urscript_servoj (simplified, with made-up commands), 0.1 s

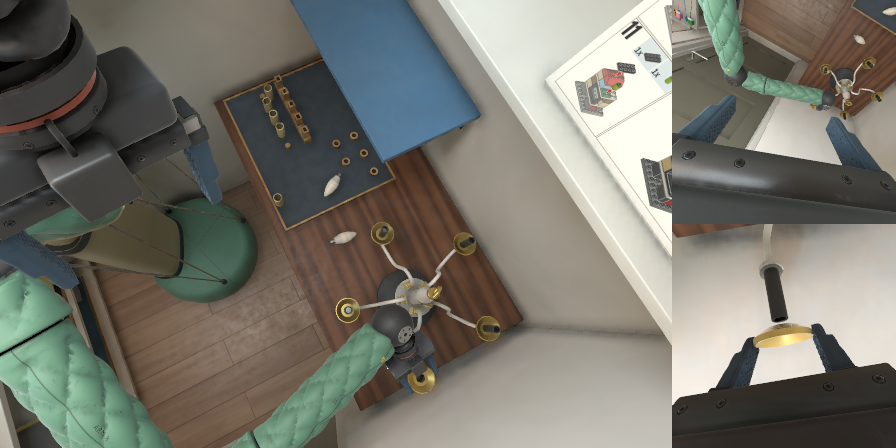R joints 47 59 -61 100 20 -92 100, 811 -573 264, 36 -66 -66, 89 46 1, 65. L joints 124 2 -71 91 126 -89 43, 463 -316 933, -6 -28 -96, 83 51 -20, 110. Torso joints 917. Base. Camera 601 -400 1215, 5 24 -97, 99 -11 2
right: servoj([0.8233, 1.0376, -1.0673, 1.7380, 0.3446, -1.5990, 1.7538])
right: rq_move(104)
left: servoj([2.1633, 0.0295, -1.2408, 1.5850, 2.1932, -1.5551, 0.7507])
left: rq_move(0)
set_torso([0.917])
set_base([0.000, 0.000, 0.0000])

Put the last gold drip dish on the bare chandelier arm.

right: servoj([0.8099, 1.0266, -1.0732, 1.7212, 0.3251, -1.5887, 1.7600])
right: rq_move(116)
set_base([0.000, 0.000, -0.0001])
